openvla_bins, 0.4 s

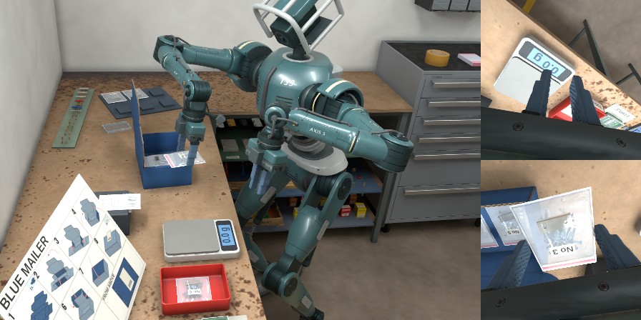R -167 -16 1566, -22 88 42, 41 48 -78, 81. L 46 72 1372, -22 90 38, 59 43 -68, 24. Base. Camera 913, 6 -87 -50

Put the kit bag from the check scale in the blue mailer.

128 128 128 128 128 128 179 128 128 128 128 128 128 57 114 97 105
